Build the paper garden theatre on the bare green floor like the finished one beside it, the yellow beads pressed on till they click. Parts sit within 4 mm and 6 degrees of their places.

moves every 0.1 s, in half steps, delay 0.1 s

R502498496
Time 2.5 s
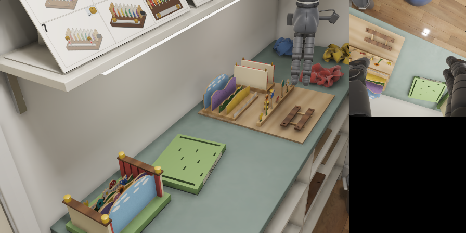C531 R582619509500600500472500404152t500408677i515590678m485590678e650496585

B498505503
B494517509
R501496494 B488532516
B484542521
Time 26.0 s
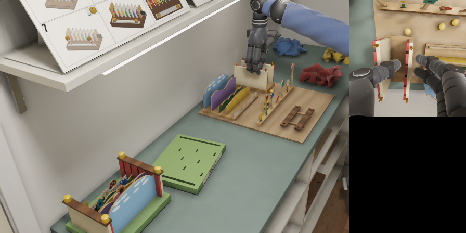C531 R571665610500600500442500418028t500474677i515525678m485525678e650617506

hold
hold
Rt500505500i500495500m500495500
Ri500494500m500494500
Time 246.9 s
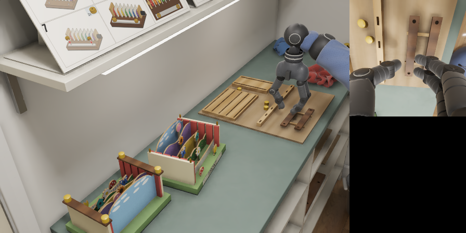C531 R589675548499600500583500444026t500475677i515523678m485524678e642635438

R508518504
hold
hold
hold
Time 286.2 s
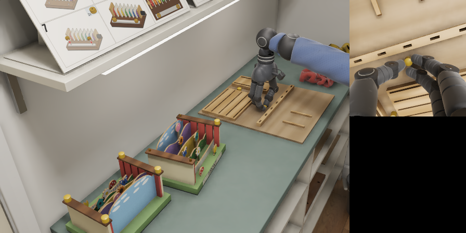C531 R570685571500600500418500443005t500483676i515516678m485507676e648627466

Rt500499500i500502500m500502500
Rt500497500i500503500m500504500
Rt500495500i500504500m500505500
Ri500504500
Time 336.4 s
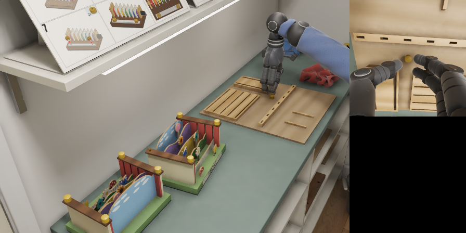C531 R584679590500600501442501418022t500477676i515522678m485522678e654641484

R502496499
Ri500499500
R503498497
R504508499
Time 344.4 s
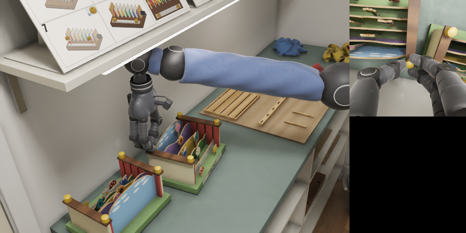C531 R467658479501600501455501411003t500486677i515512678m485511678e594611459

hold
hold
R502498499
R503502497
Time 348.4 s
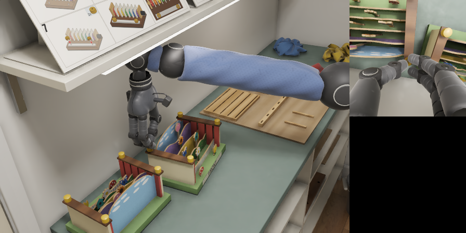C531 R467655478501600501455501411000t500490677i515509679m485510678e594610458

R502498499t500515493i500488494m500488495
R502502499t500527485i500478489m500479490
R502506499t500534477i500472484m500473485
R504510499t500526483i500478488m500479489
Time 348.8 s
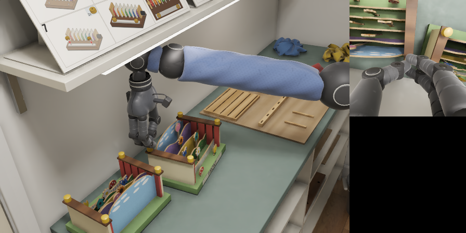C531 R466656478501600501455501411000t500496675i515504677m485504676e593610458

R504510499t500521487i500482491m500484492
R506514498t500515491i500487493m500488494
R505518496t500511494i500490495m500491496
R505522496t500510495i500491496m500492497
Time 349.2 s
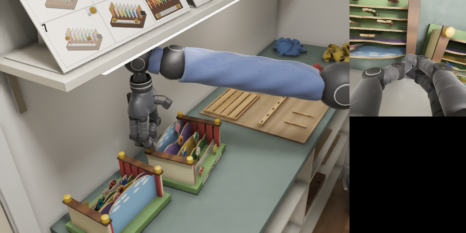C531 R467657478500600501455501411000t500497674i515504677m485504676e594610459

R505528496t500506497i500493497m500494497
R506532498t500503500i500495499m500497499
R506532498m500496499
Rt500504500i500494498
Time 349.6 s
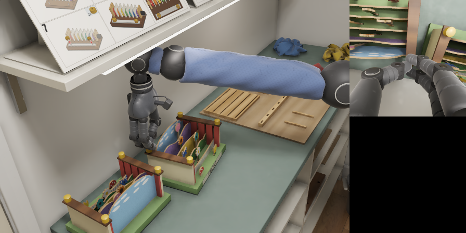C531 R467658478500600501455501411000t500497673i515505677m485506677e593610459

R505532496t500505499i500493497m500494498
Ri500492497m500493497
Rt500506498i500491497
Rt500507498m500492497
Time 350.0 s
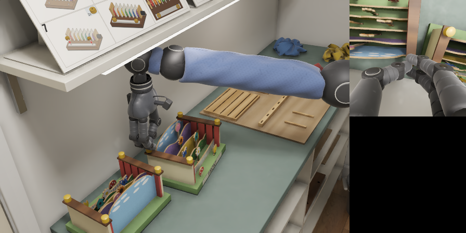C531 R466658478500600501455501411000t500497673i515505677m485506677e593610459

R507534497i500490496
R507536497t500508497m500491496
R507538497i500489496
R507540497t500509497m500490496
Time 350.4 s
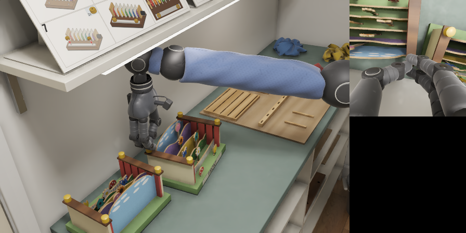C531 R467658478500600501455501411000t500498672i515505677m485506677e593610459

R506540495t500510497i500488495
Rt500510496i500487495m500489495
Rt500511496
Rt500512495i500486494m500488495
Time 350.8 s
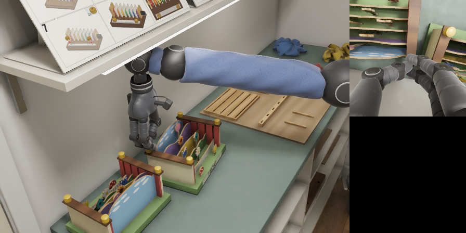C531 R467658478500600501455501411000t500498672i515505677m485506676e593610459

hold
R507542497t500513494i500485493m500487494
R507546497
R507550497
Rt500514494i500484494m500486494
R509550495t500515493i500484493m500485493
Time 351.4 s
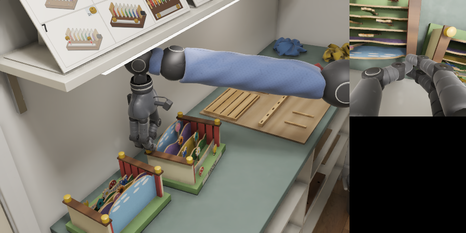C531 R466658478500600501455500411000t500499672i515505676m485505676e593610459

Ri500483493
Rt500516492m500484492
Rt500517492i500482492
hold
R507548497t500518491i500481491m500483492
R506540495
R506532495t500519490i500480491m500482491
R506524495
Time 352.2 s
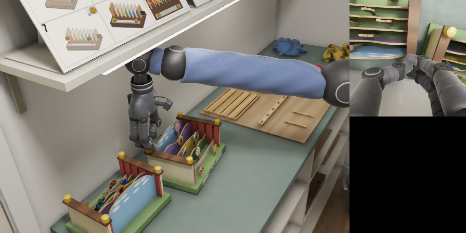C531 R467658478500600500455500411000t500499671i515505676m485505676e593610459

R506516498t500520489i500479490m500481490
R506510498t500521488m500480490
R507504499i500478489
R507502499t500522487m500479489
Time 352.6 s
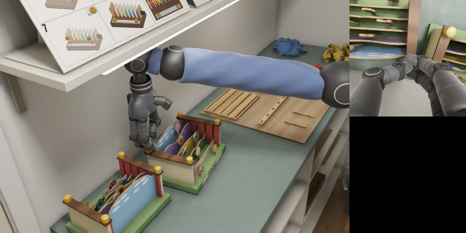C531 R466658478501600500455501411000t500499672i515504676m485505676e593610459

R507502499t500523486i500477488
Rm500478489
Rt500524485i500477487m500478488
Rt500525484
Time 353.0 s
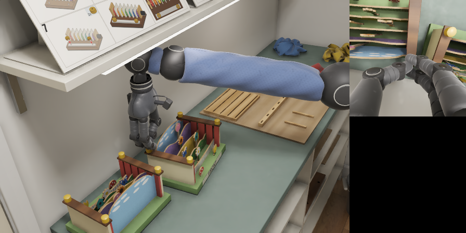C531 R467658478500600501455501411000t500499672i515504677m485504676e594611459

Ri500476487m500477488
Rt500526483i500475486m500477487
R504504499m500476487
R506504501t500527482i500475485m500476486
R507504502t500525483i500476486m500477487
Rt500520487i500481489m500482490
R506502498t500515491i500485492m500486493
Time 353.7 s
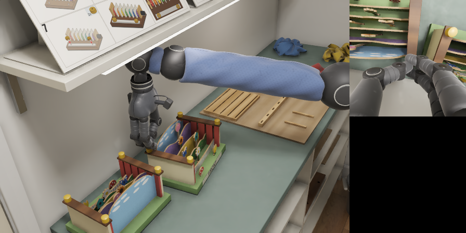C531 R467658479500600501455501411000t500499672i515504677m485504676e594611459

R506498498t500509494i500490495m500491495
R506494498t500504497i500494497m500495498
R503492497t500499500i500499500m500500499
R503492497t500510494i500490495m500491496
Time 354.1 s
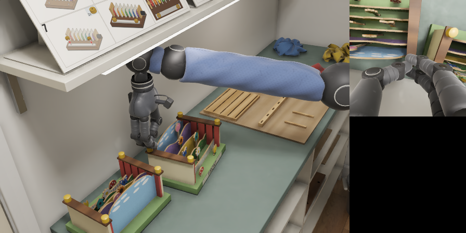C531 R467657479501600501455501411000t500497673i515504677m485505676e594611459

Rt500515492i500486493m500487494
Rt500517490i500484492m500485493
Rt500520488i500482490m500483491
Rt500523485i500479488m500480489
Rt500526483i500477486m500478487
Rt500527482i500475486m500476487
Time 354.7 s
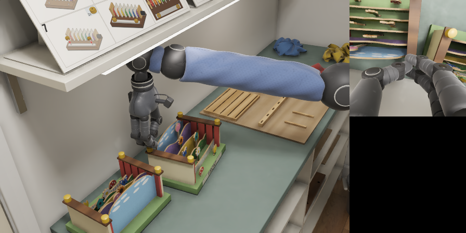C531 R467657479501600501455501411000t500499672i515503676m485504676e594611459

Rt500525484i500477487m500478488
R502496499t500519488i500482490m500483491
Rt500514491i500486493m500487493
Rt500509494i500491495m500492496
Rt500503497i500495498m500496498
R503492497t500498500i500501500m500501500
R506482498501502502500t500493502i500504502m500505502
R512480496504504502500i500505502m500506502
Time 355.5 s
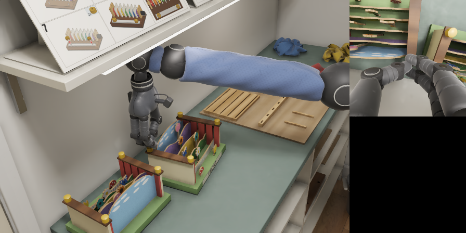C531 R467657479501600501455501411000t500497672i515504677m485505676e594611459

R523488494506508501500t500494502
R537502491508512504500t500492502i500506501m500506501
R551514487512516506500t500480503i500519502m500518502
R563516486513516510500t500466502i500534501m500532501
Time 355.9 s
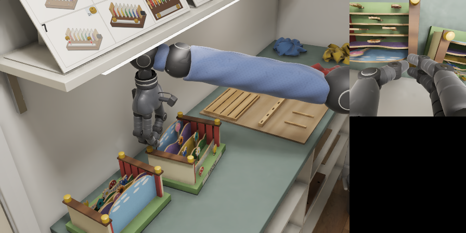C531 R473655478498600506449504414000t500488674i515510679m485511678e602618460

R568506486513514516500t500465501i500533500
R571488489508510522500t500477500i500524499m500524499
R578468491504504527500m500512499
R587458500503498529500e608560510
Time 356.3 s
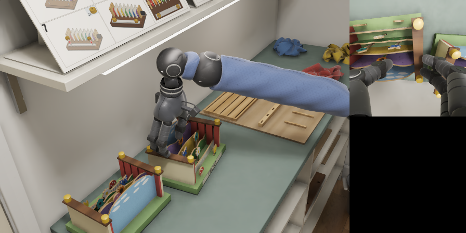C531 R484656476489598513441504419065t500454676i515542679m485541679e617628462

R603464510503498526500i500501499
R613466522500498523500t500501500
R619462527498496522500m500500499
R618458528496496521500m500499499
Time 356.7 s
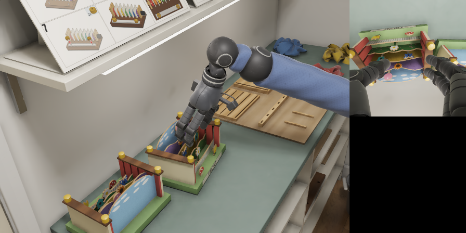C531 R504648478469594514442494419072t500452676i515546678m485547679e642641463

R608460526497498518500i500499500
R588468524498498514500
R562478517500500510500
R539488510501500504500
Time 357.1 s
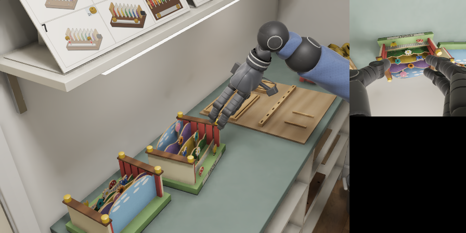C531 R525640483456589511446483417071t500453676i515546678m485546678e662648448

R517494505
hold
hold
hold
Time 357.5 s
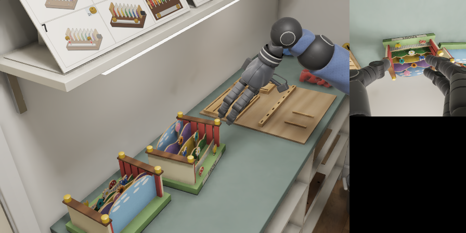C531 R530639484454588511447482417070t500453676i515545678m485546678e666649445

hold
hold
hold
hold
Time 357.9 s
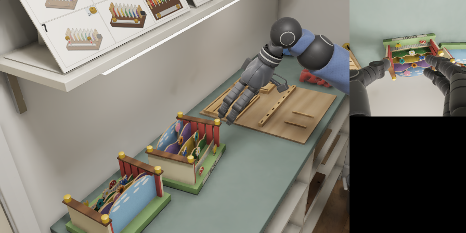C531 R530639484454588511446483417070t500453676i515545678m485546678e666649445

hold
hold
hold
hold
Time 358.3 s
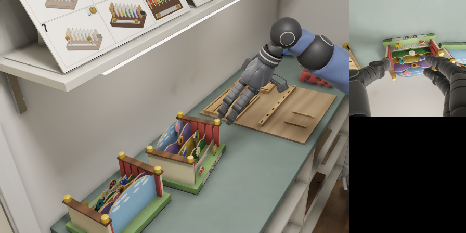C531 R530639484454588511446483417070t500453676i515545678m485546678e666649445

hold
hold
hold
hold
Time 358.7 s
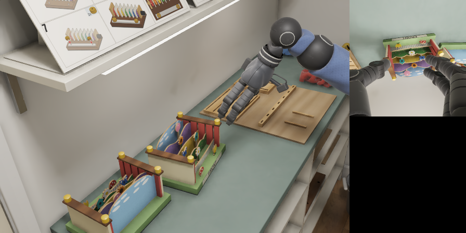C531 R530639484454588511446483417070t500453676i515545678m485546678e666649445

done
